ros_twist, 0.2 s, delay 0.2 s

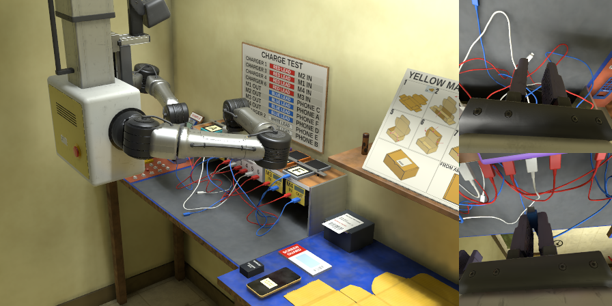R 457 -116 1027, 0 0 -100, 8 -100 0, 11. L 333 67 985, 1 0 -100, 10 99 0, 23. Camera -680 -1661 1854, 54 75 -39, 81 -58 0

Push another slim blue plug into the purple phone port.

right_twist: {linear: {x: 0.002, y: 0.000, z: -0.001}, angular: {x: -0.01, y: -0.01, z: -0.02}}
right_gripper: {position: 0.000}
left_twist: {linear: {x: 0.000, y: 0.000, z: 0.000}, angular: {x: 0.00, y: 0.00, z: 0.00}}
left_gripper: {position: 0.023}
